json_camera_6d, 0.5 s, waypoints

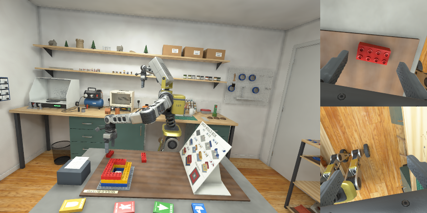R -198 -228 1662, -7 98 18, -1 -19 98, 110. L -349 288 1012, -8 98 18, 10 -18 98, 85. Base. Camera 1379, 7 -98 -18
{"right": {"position": [-0.198, -0.228, 1.662], "rotation": [-0.997, -0.070, -0.021, -0.008, -0.186, 0.983], "gripper": 0.110}, "left": {"position": [-0.349, 0.288, 1.012], "rotation": [-0.992, -0.094, 0.080, 0.095, -0.176, 0.980], "gripper": 0.085}, "base": [0.000, 0.000, 0.000]}

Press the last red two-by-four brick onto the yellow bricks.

{"right": {"position": [-0.198, -0.228, 1.662], "rotation": [-0.997, -0.070, -0.021, -0.008, -0.185, 0.983], "gripper": 0.110}, "left": {"position": [-0.349, 0.301, 1.014], "rotation": [-0.993, -0.088, 0.080, 0.095, -0.177, 0.980], "gripper": 0.084}, "base": [0.000, 0.000, 0.000]}
